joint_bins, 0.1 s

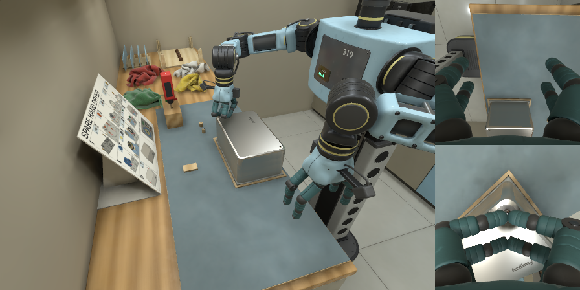R joints 74 40 -72 109 -100 101 17, 439 -127 985, 0 0 -100, -65 -76 0, 0, tips 19 -7 108, 19 8 109, -19 6 108, -19 -6 108. L joints 112 83 -102 123 -83 96 40, 382 332 1042, 0 -1 -100, 100 0 0, 95, tips 18 56 132, 19 -56 131, -19 -56 131, -19 56 131. Torso joints 721. Base. Camera 656 580 1440, -20 -76 -62, -96 28 -3

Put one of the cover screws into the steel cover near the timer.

128 128 128 128 128 128 128 0 128 126 130 128 131 131 128 131 130 128 125 130 128 128 128 128 128 128 128 218 128 128 128 128 128 128 128 128 128 128 128 128 128 128 128 128
